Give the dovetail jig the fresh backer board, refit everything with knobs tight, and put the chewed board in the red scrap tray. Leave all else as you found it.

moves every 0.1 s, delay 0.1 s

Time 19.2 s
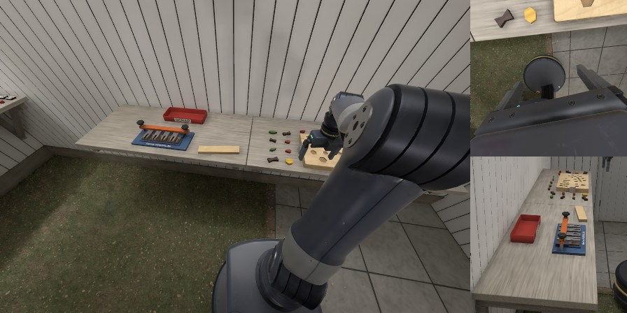C549 R582623353500600499600500503110e548532283

hold
B501502500
B504506499
B507512497
B511518496
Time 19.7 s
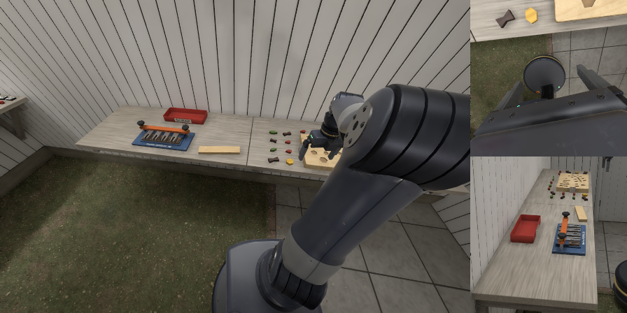C548 R582623353500600499600500503110e548532283

B515524495
B519531494
B521535493
B524540492
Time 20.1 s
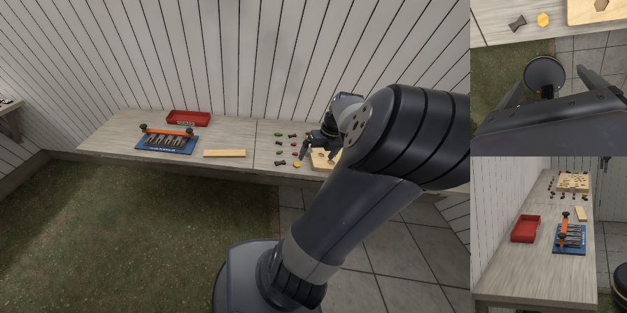C549 R582623353500600499600500503110e550532282

B527544491
B531549489
B533552489
B533554489
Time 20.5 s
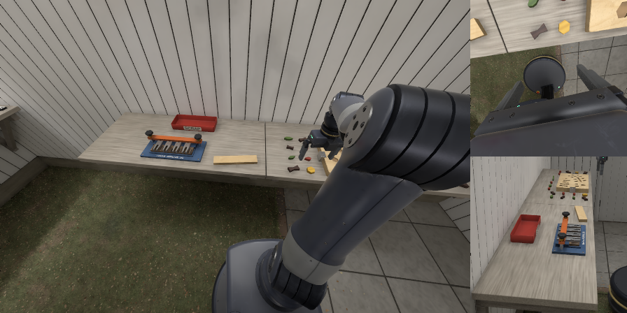C549 R582623353500600499600500502110e551532282

B535557488
B537560487
B538561487
R500500500 B538561487
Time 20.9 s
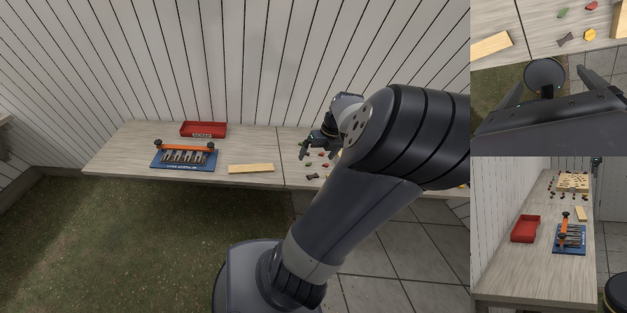C549 R582623353500600499600500502110e551532281

B538561487
B537560488
B537560488
B536559488
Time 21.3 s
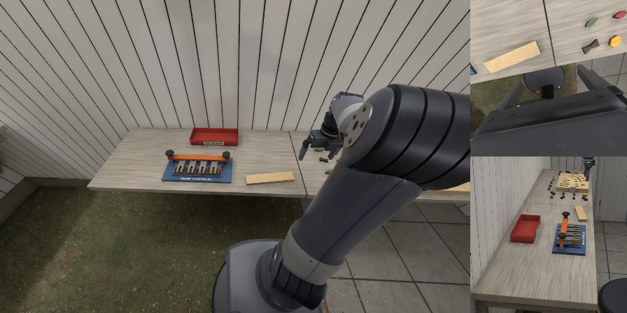C549 R582623353500600499600500502110e551532282

B534555488
B533553489
B531549490
B527544491
